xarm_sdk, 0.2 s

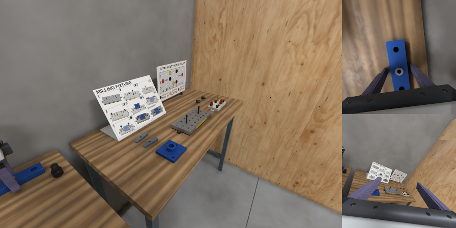R 371 -129 1395, 67 74 -7, 69 -59 42, 128. L 201 766 895, 0 0 -100, 19 98 0, 82. Base. Head 28 28. Camera 151 43 1397, 78 41 -47, 47 -88 0
right.set_servo_cartesian([371.0, -129.1, 1395.4, 99.7, -64.9, 128.9])
right.set_gripper_position(850)
left.set_servo_cartesian([200.9, 766.3, 895.3, -179.9, 0.0, 169.3])
left.set_gripper_position(542)
base.move(0.0, 0.0, 0.0)
head.move(27.9, 28.1)

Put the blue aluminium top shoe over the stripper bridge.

right.set_servo_cartesian([371.1, -128.8, 1395.2, 99.7, -64.9, 128.9])
left.set_servo_cartesian([200.7, 766.5, 895.4, -179.9, 0.0, 169.3])
left.set_gripper_position(276)
